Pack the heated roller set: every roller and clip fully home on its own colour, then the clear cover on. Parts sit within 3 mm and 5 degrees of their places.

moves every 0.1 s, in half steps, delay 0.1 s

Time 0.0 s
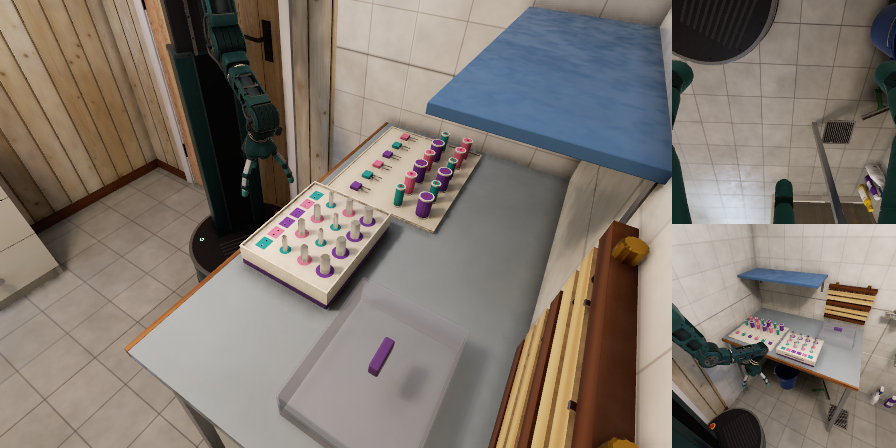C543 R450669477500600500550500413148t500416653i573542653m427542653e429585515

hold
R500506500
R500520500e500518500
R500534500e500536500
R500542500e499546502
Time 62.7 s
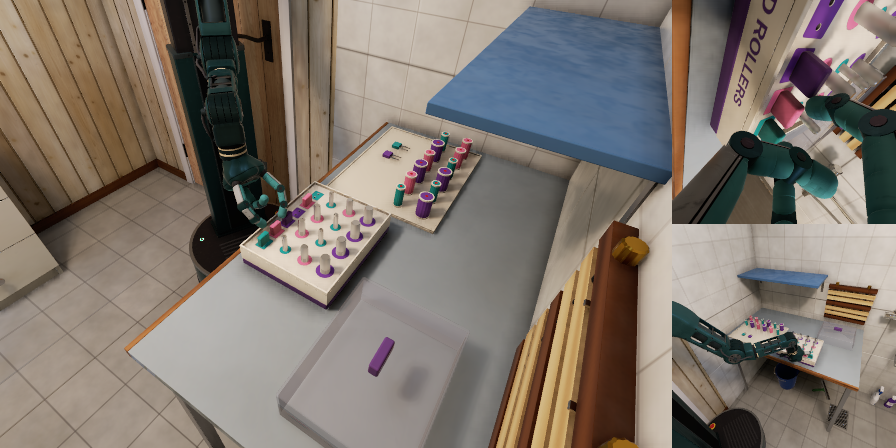C543 R467639399551564443549424458041t500530606i524514654m475514652e430584488

Ri497498500
Ri499500498
Ri504502498
Ri506503498
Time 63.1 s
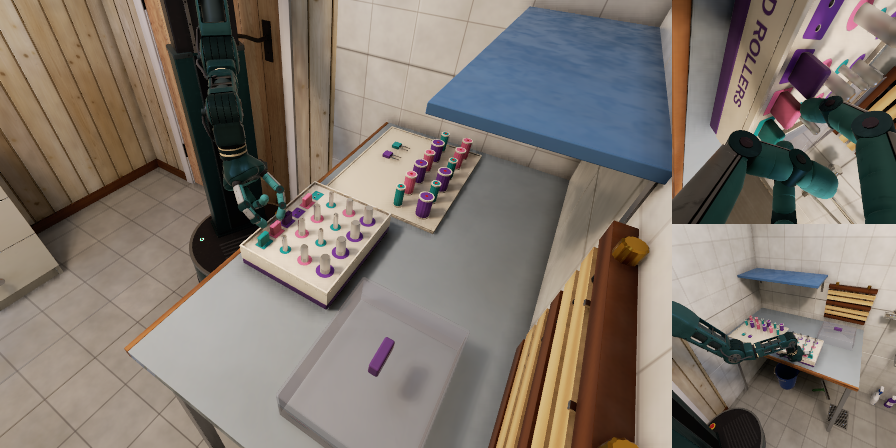C543 R467639399551564443549424458039t500530606i521512653m475514652e430584488

R500498500i503502499
R500488500i502501500
R502474501i501500501
R504458506497496501500
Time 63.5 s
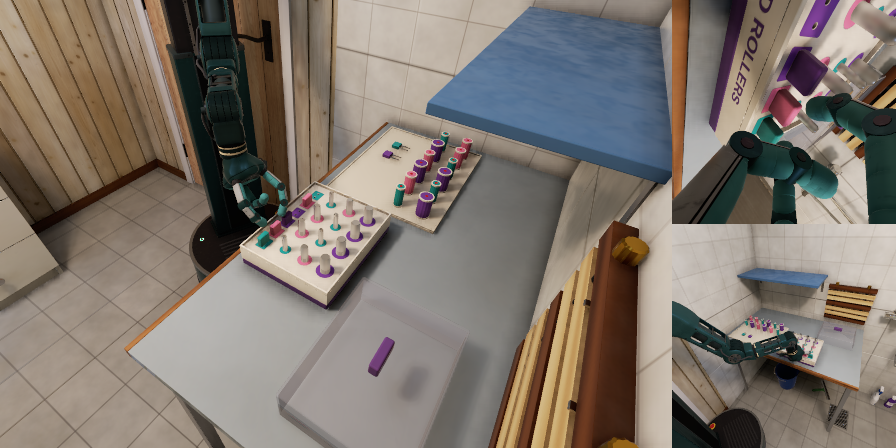C543 R467637399551564443549424458042t500530606i525515652m475514652e430584488

R509450514497492503500m499500500
R522456532493486506500
R537468553490478509500
R551484572483466515500
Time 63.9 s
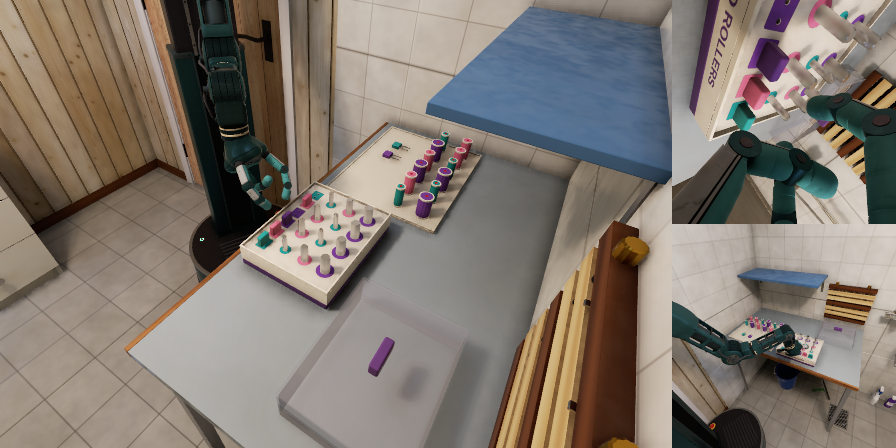C543 R471627405554564446556424466042t500529606i526515653m475515652e431587493

R559498581477456519500
R558506583475448520500
R554506577474444522500
R550508571472442523500
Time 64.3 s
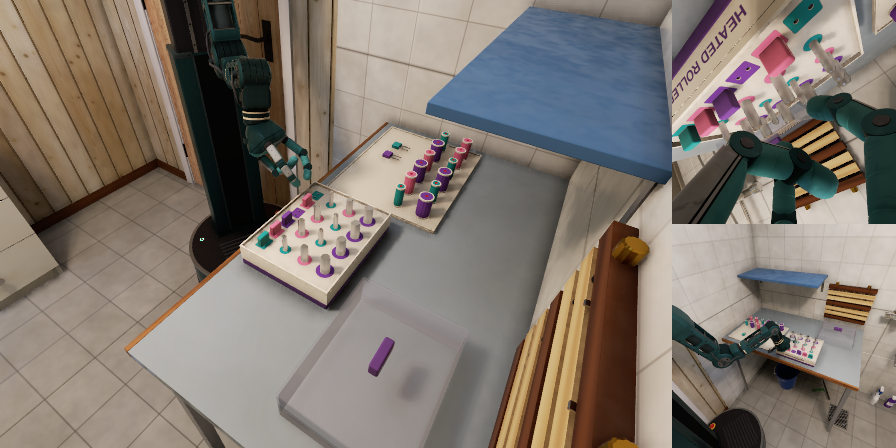C543 R484628423562564456573431503043t500530606i526515653m475515652e432592506

R547508568471444525500
R544508564471444525500
R542506562471442525500
R541506559471442525500
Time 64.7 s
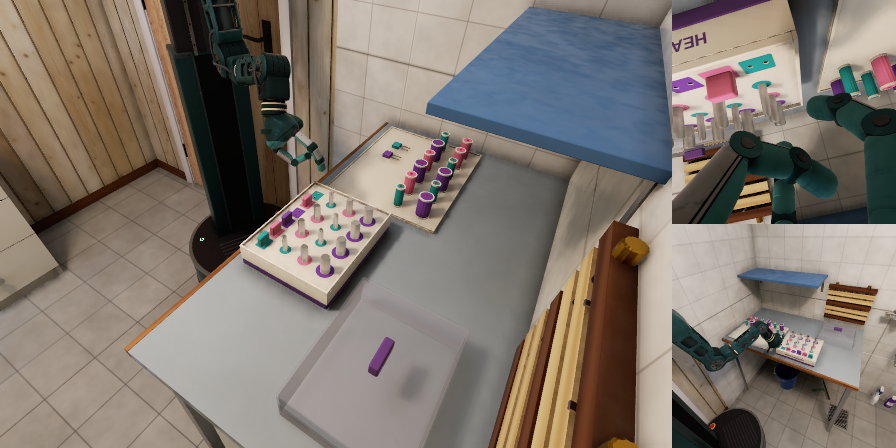C543 R492629435566568467575448541043t500529606i526515653m475515652e431594514

R542504557469442524500
R540506557469442524500
R540506557469444524500
R540506557467444524500
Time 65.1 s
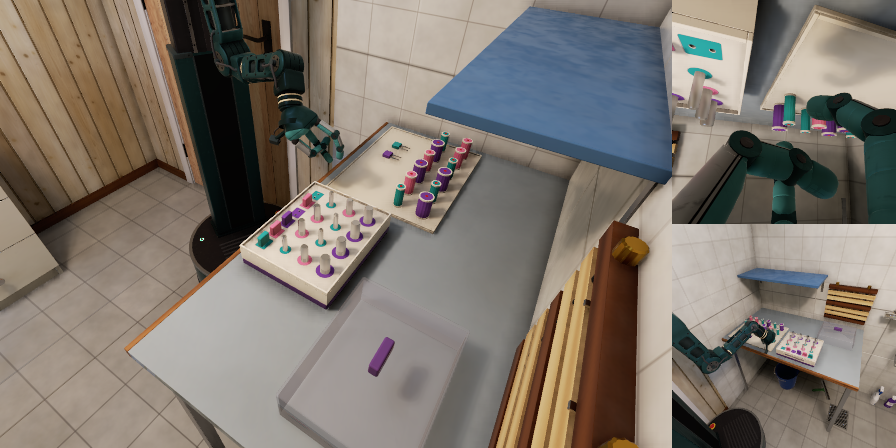C543 R502631449563575480553478582043t500530606i526515653m475515652e429596521

R541504555465444523500
R542504557465444523500
R542504557465444523500
R541506559463446522500
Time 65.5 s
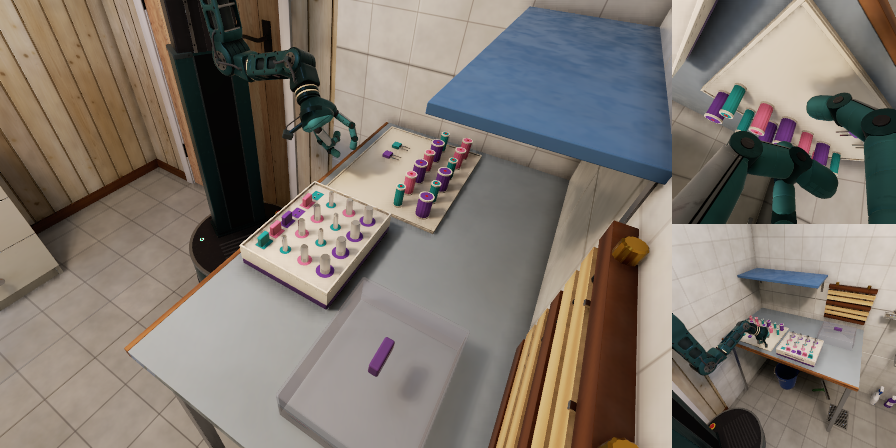C543 R510631460557581484521504598043t500530606i526515653m475515652e428596524

R541508559462446521500
R544506562462446521500
R545506565460446519500
R546508569461448517500
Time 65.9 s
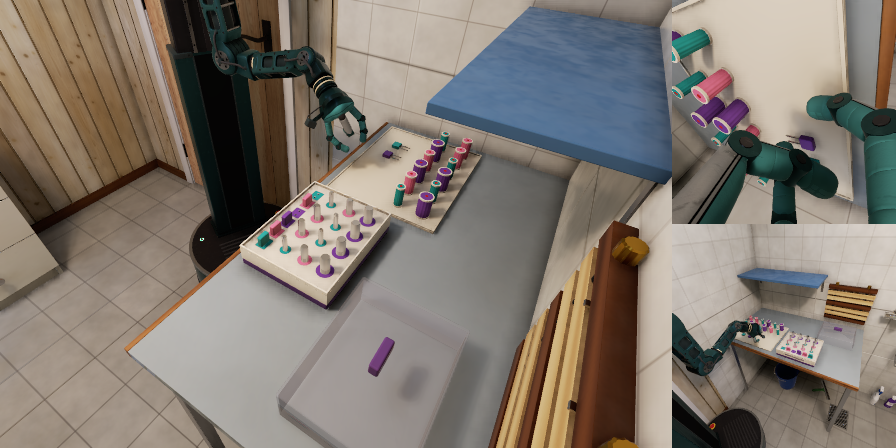C543 R519633472550585482479532593043t500530606i526515653m475515652e427597527

R547510572461450517500
R553510574462452515500
R555514573463456511500
R554520564469464507500
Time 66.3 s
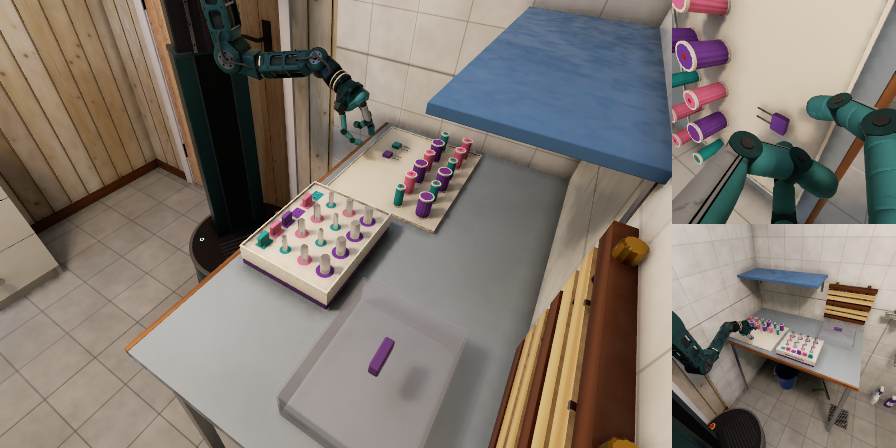C543 R529635487547585474445551566043t500530606i526515653m475515652e428597529

R553526551476472506500
R546532531485480505500
R538534513490486503500
R523528501
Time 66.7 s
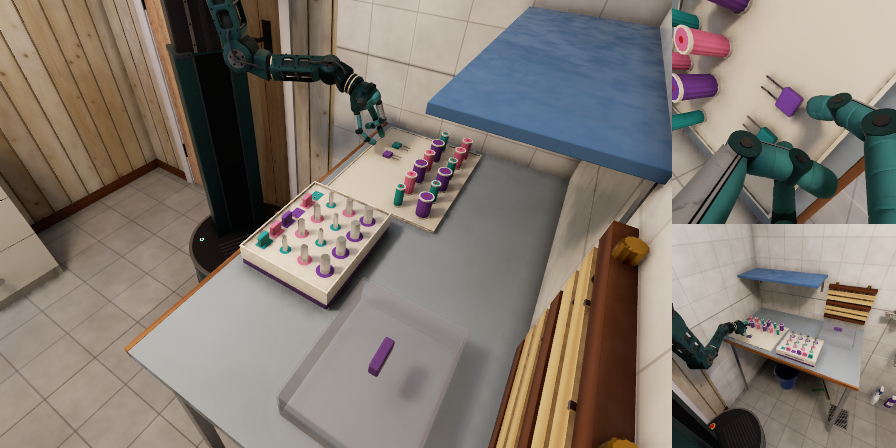C543 R541642496548582469431557545043t500529606i526515653m475515652e436596530

R511518498498498499500
R503508497
R501502498
hold
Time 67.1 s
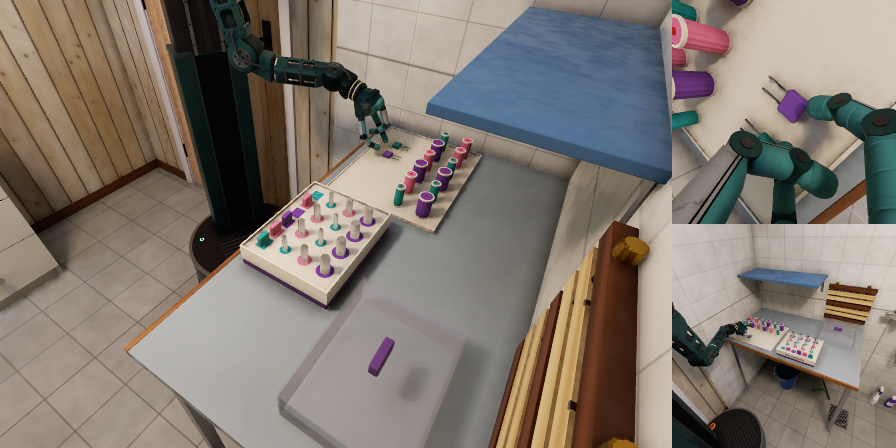C543 R542644496549582469431558544043t500530606i526515653m475515652e438595529

hold
R506512496
R512522492
R516524491
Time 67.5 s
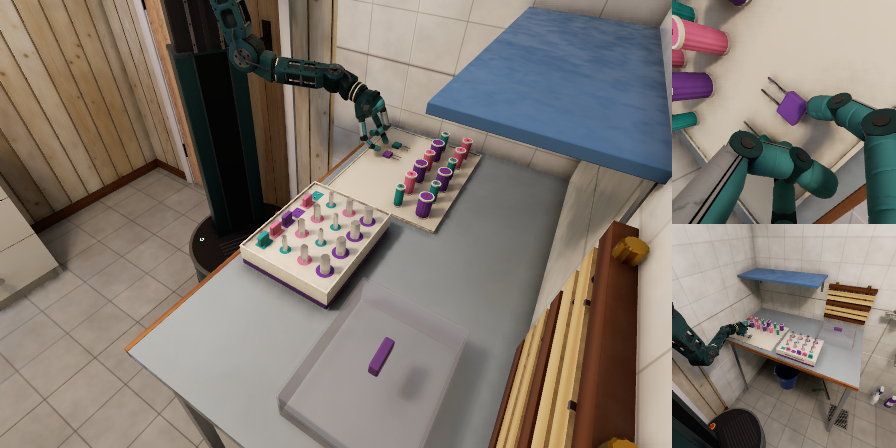C543 R543647495549582469431558544043t500529606i526515653m475515652e439595529

R514522491
R509518493
R506512496
hold
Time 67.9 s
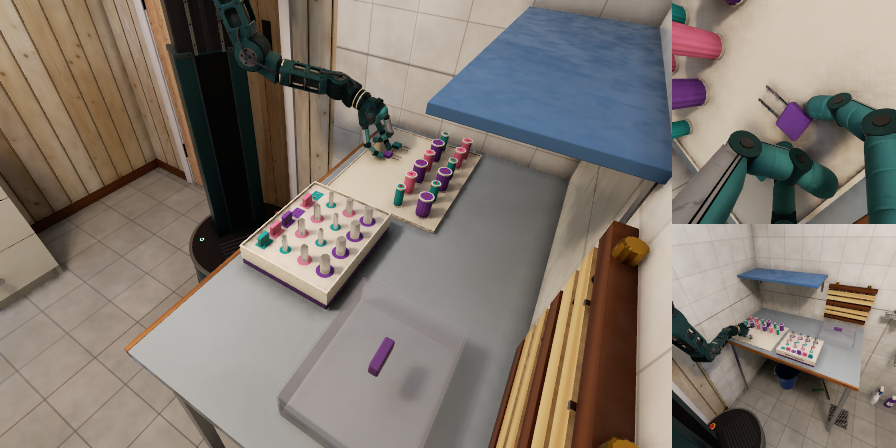C543 R546650494549582469431558544043t500530606i526515653m475515652e443594528

hold
R500500500
hold
Ri491495500m508496501
Ri490494498m510494498
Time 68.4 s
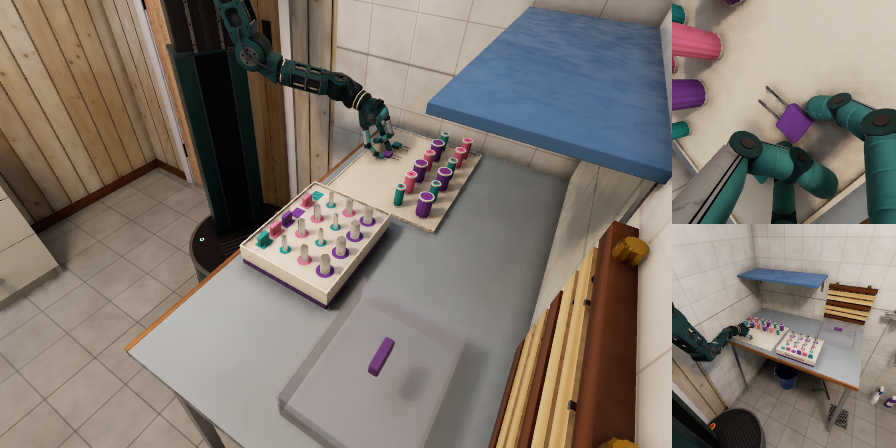C543 R546651494549582469431558544042t500530606i526515653m475515652e443594528

Ri489494497m511494497
Ri488493496m513493495
Ri487493495m513492494
hold
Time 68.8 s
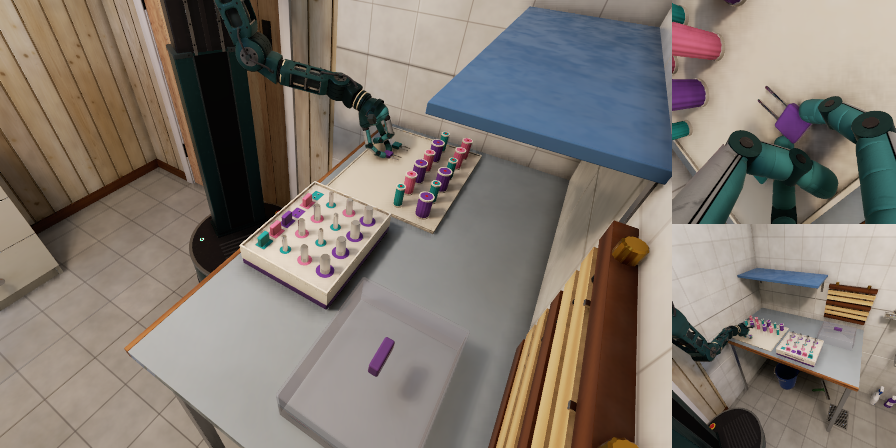C543 R546651494549582469431558544034t500530606i520512653m480511653e443594528

hold
hold
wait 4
R500492500
R498482499502502501500
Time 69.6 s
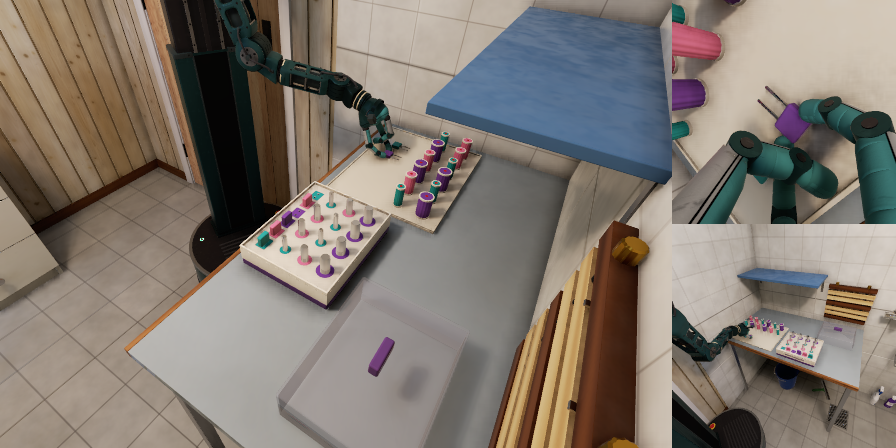C543 R546651494549582469431558544033t500529606i520511653m480511653e443594528

R493464491505506498500
R482450480511514494500
R464448460520524488500
R450456442526532482500
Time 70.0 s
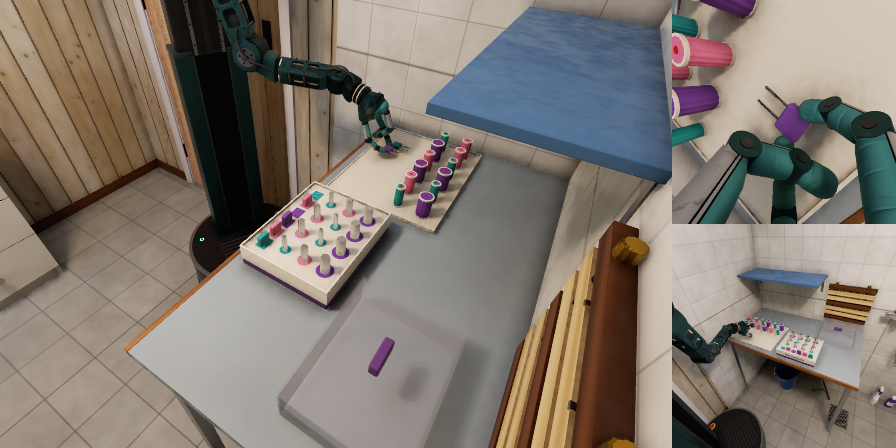C543 R544642491549582471436557552034t500530606i520511653m480511653e438595528

R443466432532540478500
R443476432537546476500
R446482436540550475500
R451486440540550475500
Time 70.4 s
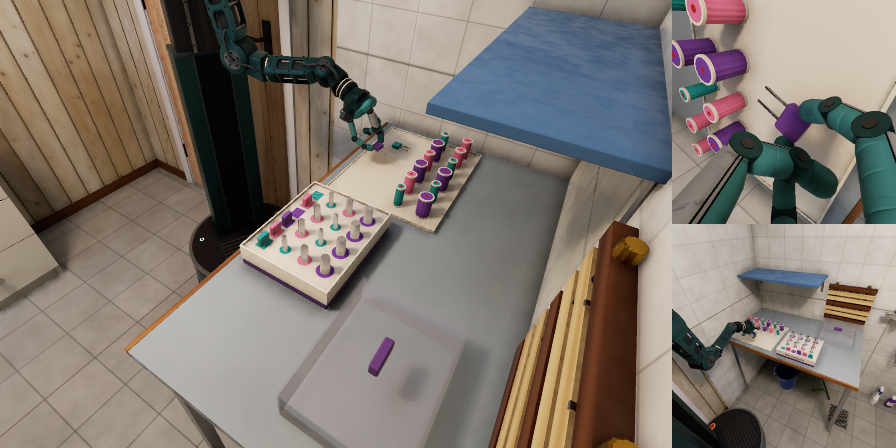C543 R532636477554580476465548580034t500530606i520511653m480511653e431596527

R452486442540552475500
R453486445540552475500
R456488448542550476500
R457488451542550476500
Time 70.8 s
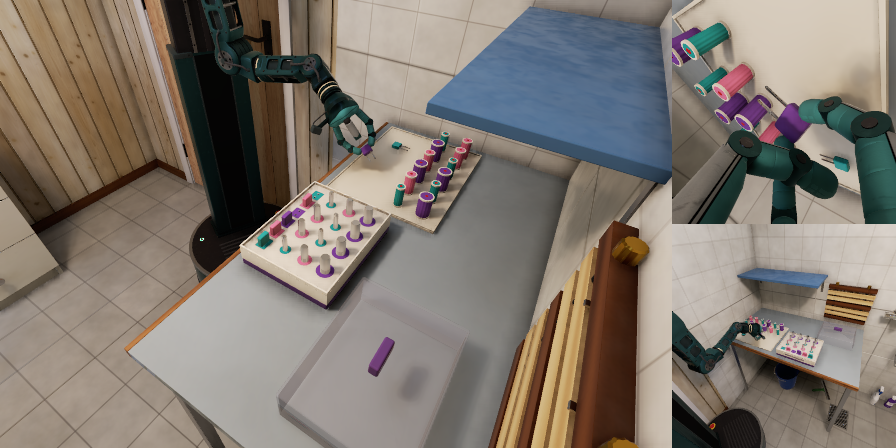C543 R523633467560577478501527596034t500530606i520511653m480511653e429596526

R458488449540550475500
R457490451540552475500
R459488452543552474500
R459488452543550474500
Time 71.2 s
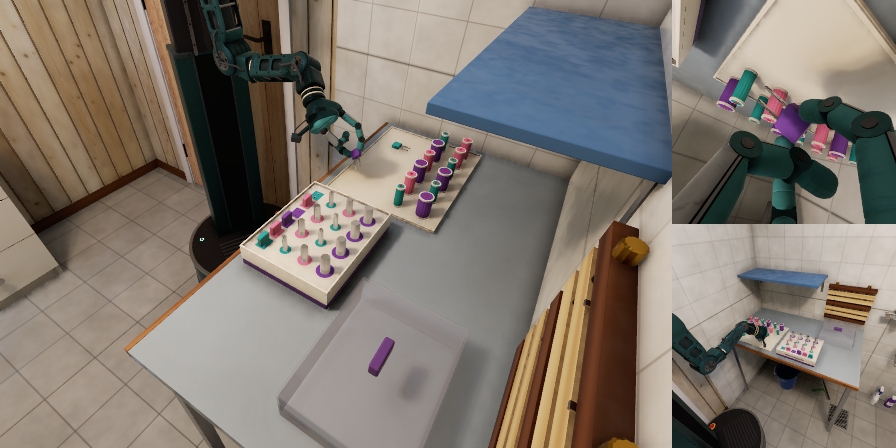C543 R513630455567571476543490590034t500530606i520511653m480511653e429596523

R457488451540550475500
R457488451540550475500
R458488449542550476500
R456488448542550476500
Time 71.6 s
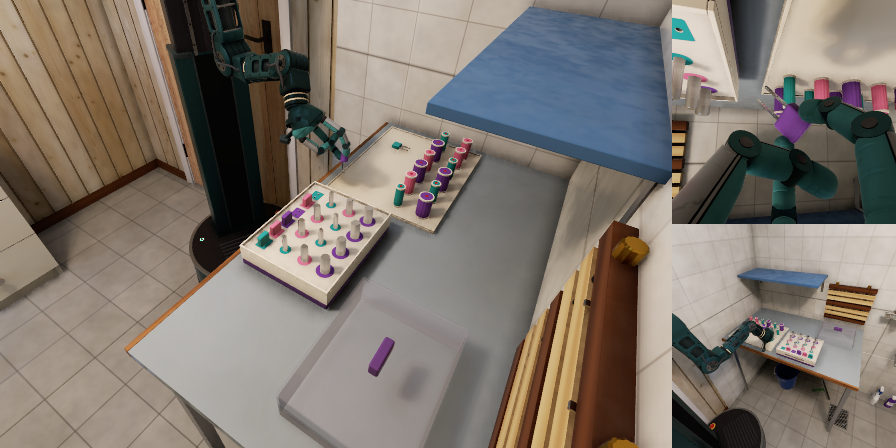C543 R505628446570565472564459565034t500530606i520511653m480511653e430596520

R454488448542550476500
R451486444542550476500
R448486441540548475500
R447488438539546477500
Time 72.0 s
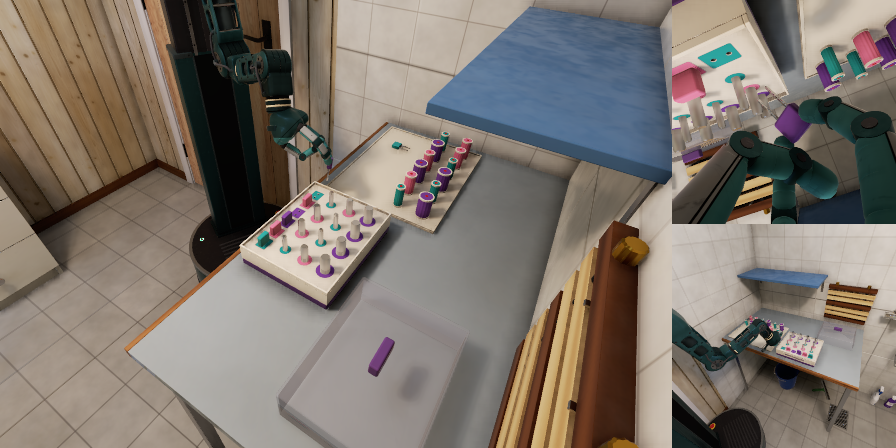C543 R495625435571561465570432523034t500530606i520511653m480511653e432594512

R447494438536542480500
R449500439531536482500
R455514446523530485500
R464524456518522488500
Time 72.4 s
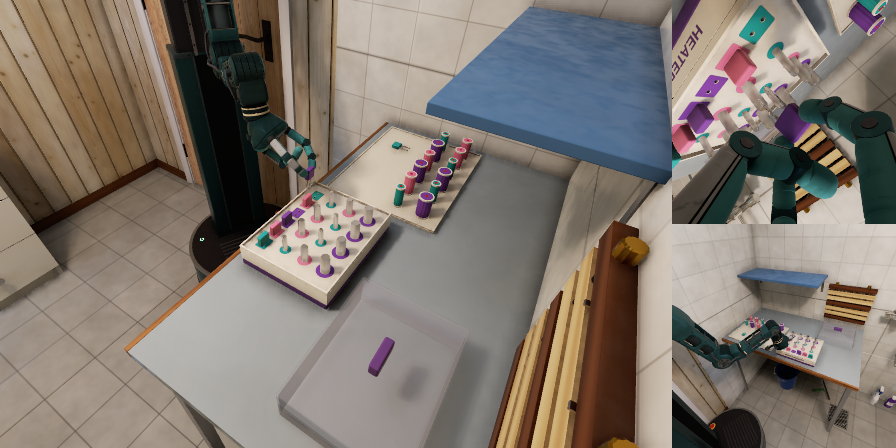C543 R482624420569560459557420480033t500529606i520511653m480511653e430590500

R475536471512516492500
R486542486508510497500
R495536496
R500522500
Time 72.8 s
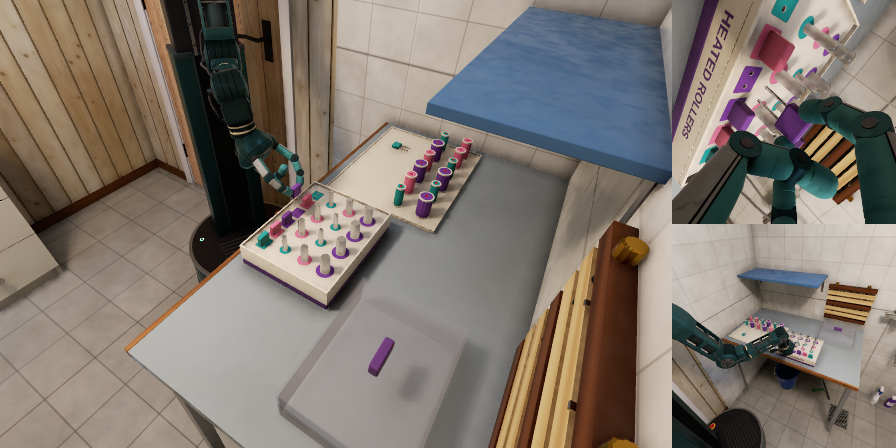C543 R478631415568559457550420468034t500530606i520511653m480511653e429589497

R502510501500500500500
R500504500
R500500500
hold
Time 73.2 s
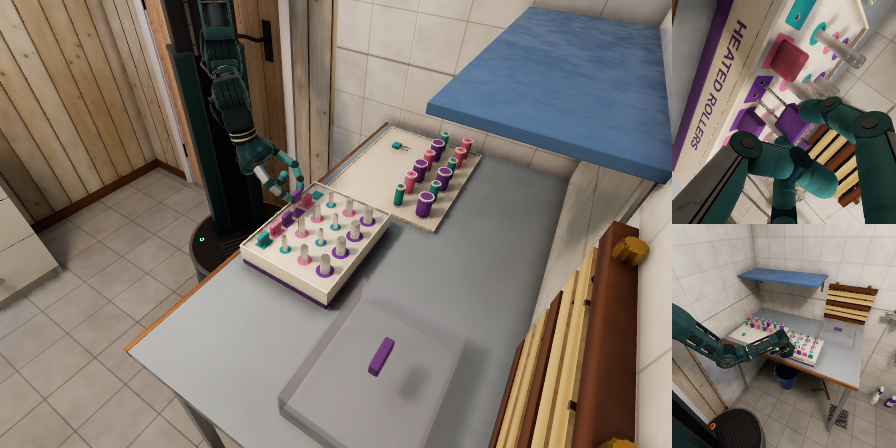C543 R478634415568559457550420468034t500530606i520511653m480511653e429589497

hold
R500502500498496499500
R501504498498492499500
R501506498
R501506498
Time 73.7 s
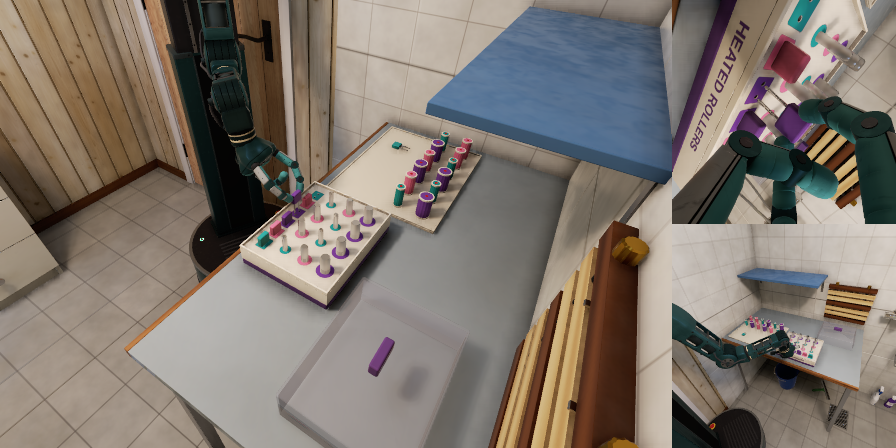C543 R478634415569559458551419470034t500530606i520511653m480511653e429589497

R500506500
R500506500
R499508502
R500508500
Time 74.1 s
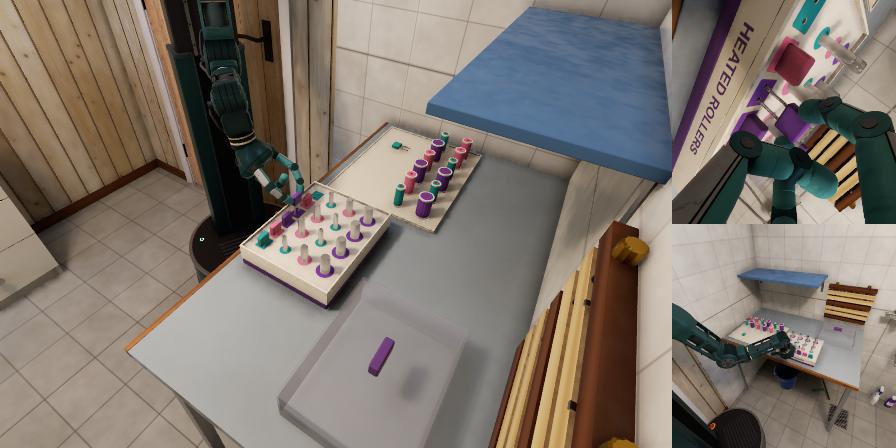C543 R478635414569559459551419470034t500530606i520511653m480511653e429589497

R500506500
hold
hold
hold
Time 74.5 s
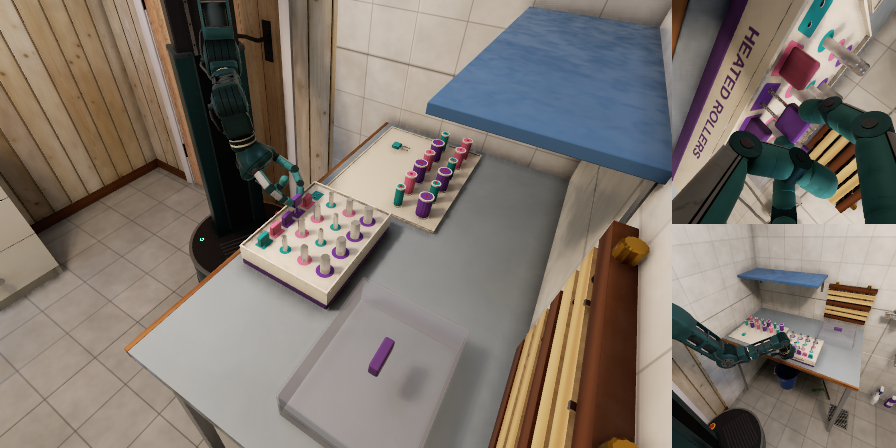C543 R478637414569559458551419470033t500529606i520511653m480511653e429589497

R500506500
R500510500501502498500
R500512500
R500510500
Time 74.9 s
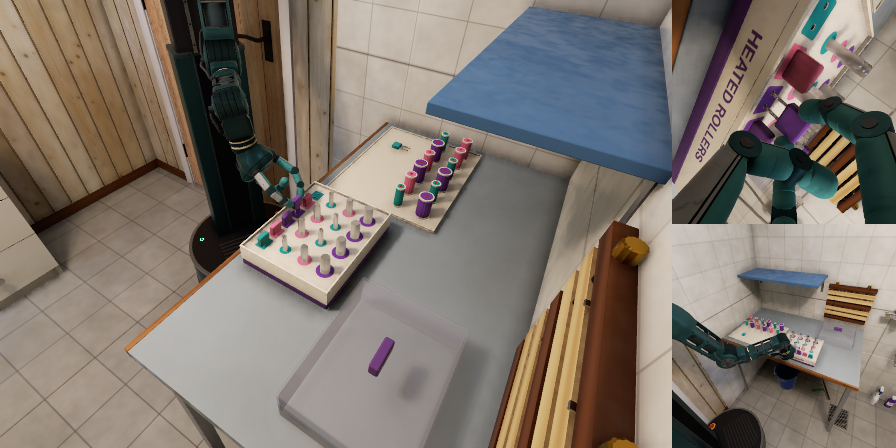C543 R478638414569559458550419470034t500530606i520511653m480511653e429589497

R501506498
hold
R500500500
hold
Ri506504500m494504500
Ri508505499m492505499
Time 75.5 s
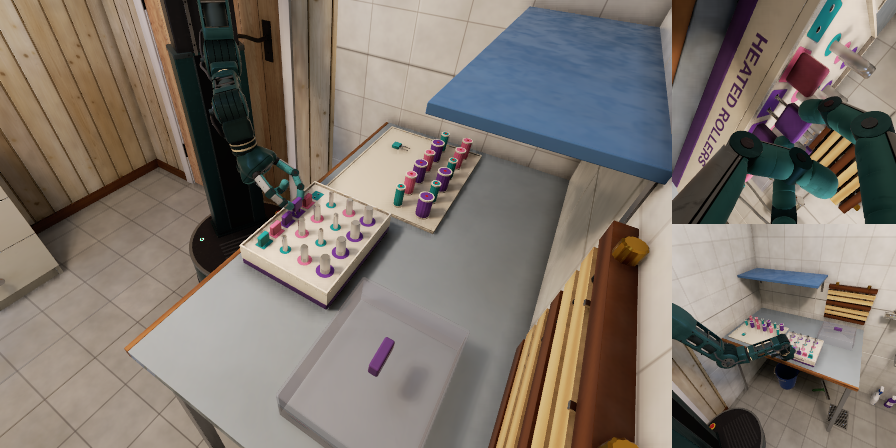C543 R478639414569558458550419470034t500530606i520512653m480511653e429589497

hold
Ri505503500m495503500
Ri500500501m499500500
Rm501499501
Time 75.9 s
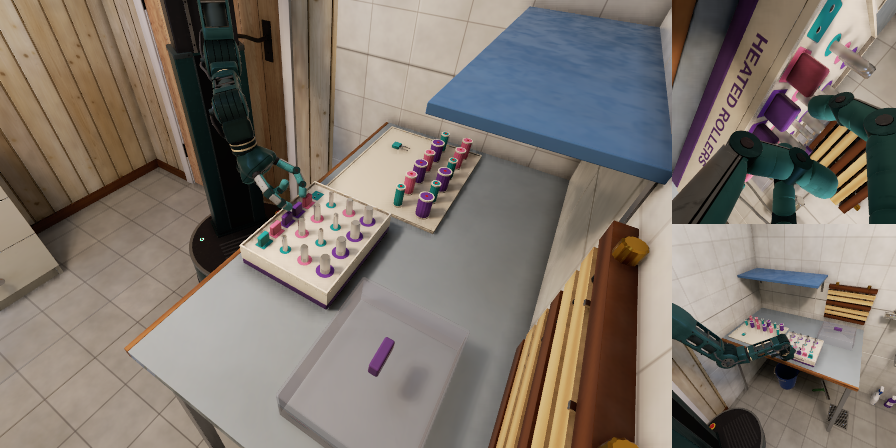C543 R478639414569558458550419470045t500529606i528516652m473516652e429589497

Ri498499500m502499501
hold
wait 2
R500488500
R501474503
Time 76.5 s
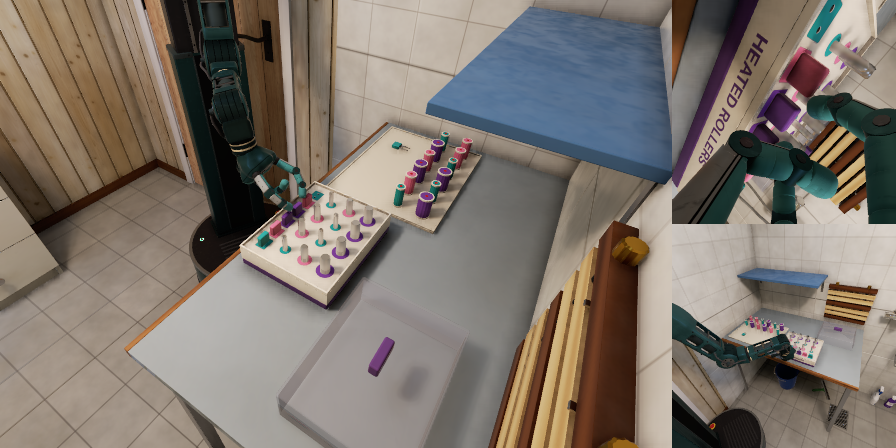C543 R478638414569559458550419470043t500529606i526515653m474515653e429589497

R504456506499496504500
R511448515494492504500
R525454535489486506500
R538470558483478511500
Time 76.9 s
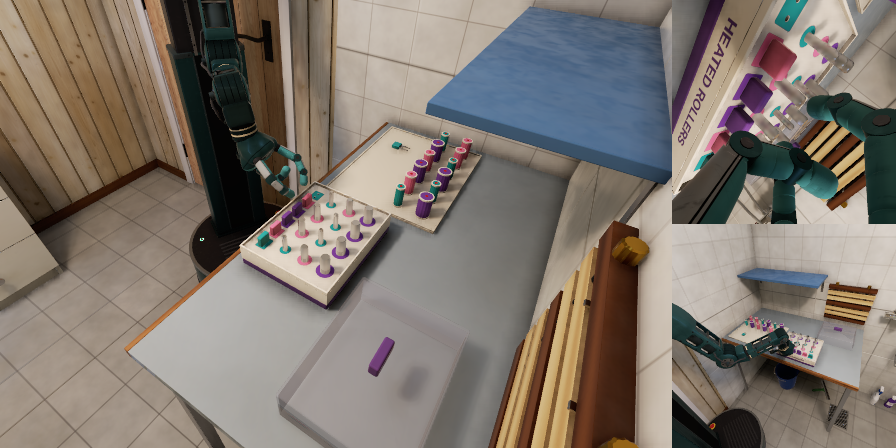C543 R480630416570559459553419474043t500530606i526515653m474515653e429589497

R551486574472468517500
R558498583464460520500
R558504583462454521500
R554506577461450523500
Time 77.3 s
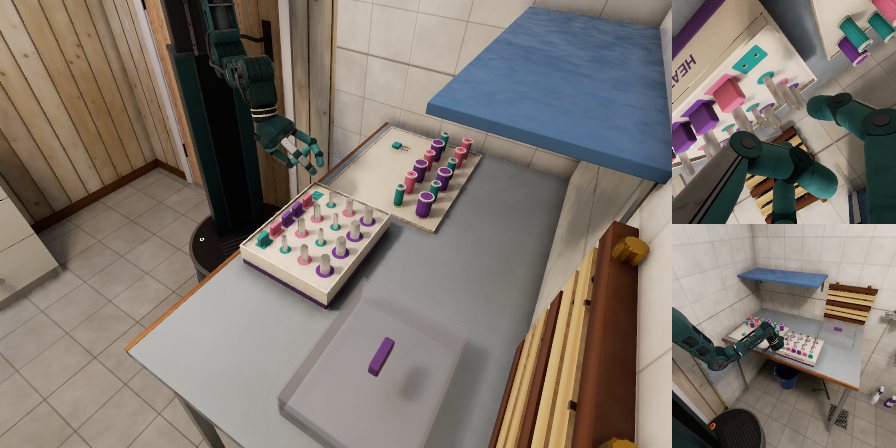C543 R490627432571560464566425505043t500529606i526515653m474515653e430593509

R551508572458450524500
R547508568458450524500
R545508567457450526500
R544506564457450526500
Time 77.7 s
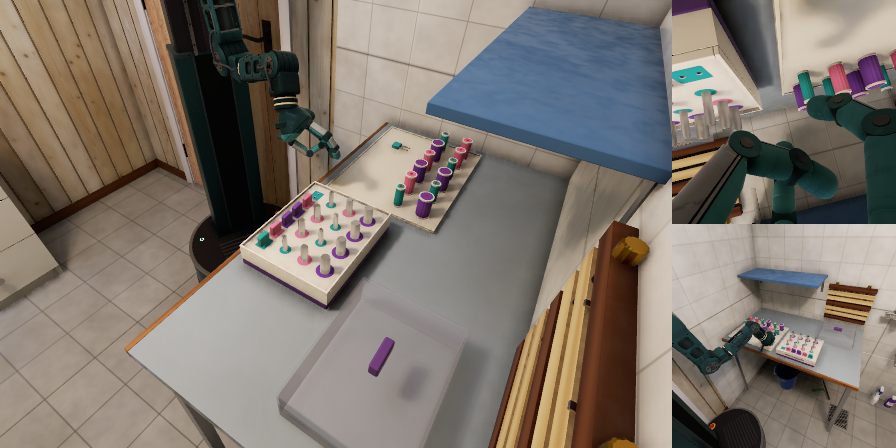C543 R501629447571564472568446550043t500530606i526515653m474515653e429596520

R544506562458448524500
R543506560458448524500
R542506562457450526500
R542506562458450524500
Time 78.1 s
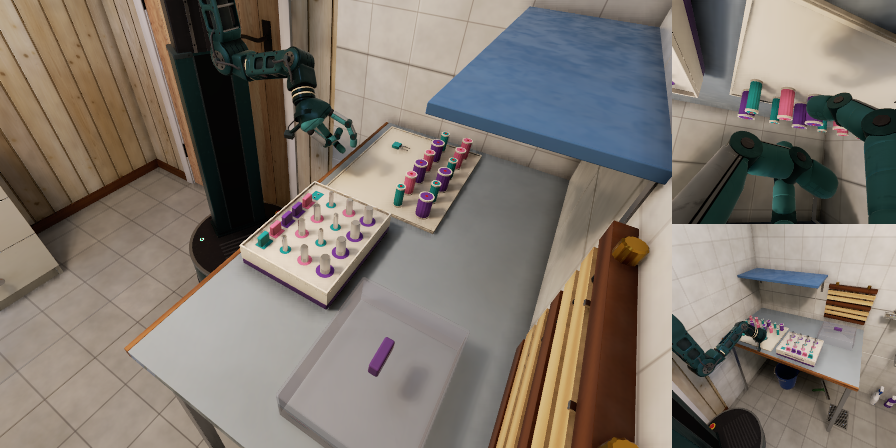C543 R510630461568570477549480584043t500530606i526515653m474515653e427597526

R542506562458448524500
R542506562458448524500
R544506562458450524500
R546506563458450524500
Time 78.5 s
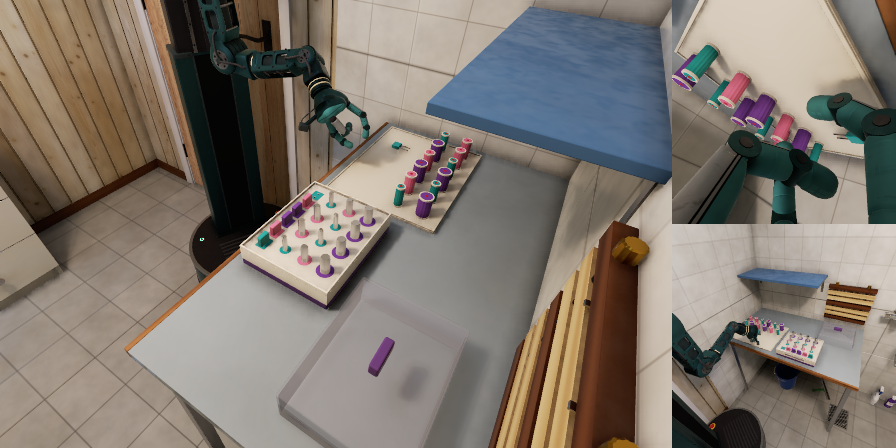C543 R519632474562576479515515598043t500530606i526515653m474515653e426597529

R547506566458450524500
R547506568458450524500
R548508570458450524500
R552508576460450525500
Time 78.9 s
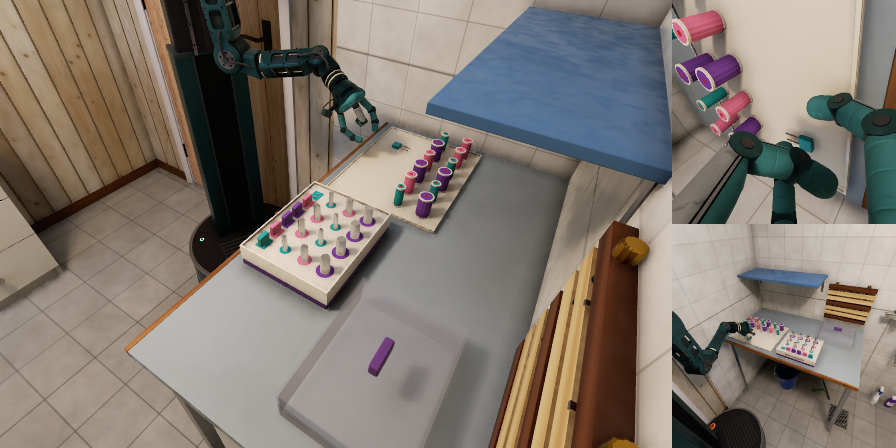C543 R530634490554580475470546584043t500530606i526515653m474515653e429597530

R557510578463452524500
R558512576466456521500
R558520570472464517500
R555526558478472513500
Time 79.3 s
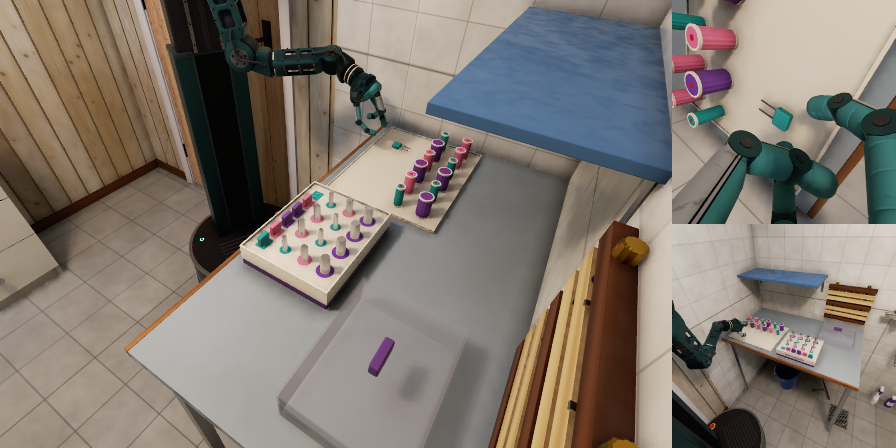C543 R542636506549582471439557556043t500529606i526515653m474515653e437595532

R546532535486480509500
R537536515491488505500
R525530501497494503500
R514518497
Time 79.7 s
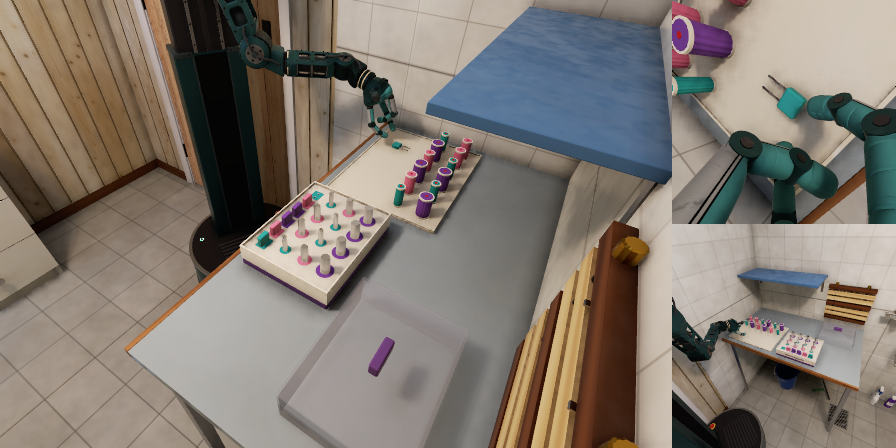C543 R550643510548582469431557544043t500530606i526515653m474515653e444593533

R504508495
hold
hold
hold
